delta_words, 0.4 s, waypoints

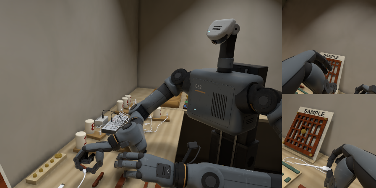R -198 479 673, -38 84 -39, -93 -36 13, 0, tips 17 34 106, 25 56 109, 6 45 64, -13 42 57. L -32 350 533, -76 37 54, 65 56 52, 34, tips 17 -22 123, 26 -72 125, 6 -72 124, -13 -40 67. Base. Camera 607, 1 26 97, 100 -3 0

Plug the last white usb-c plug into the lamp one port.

R right 41 up 31 near 43 tipnear 12 ccw 14 tipleft 16t503509497i499491495m500500500r500499500 L left 27 down 11 away 19 open 1t500500500i500500500m500500500r500500500 B500500500
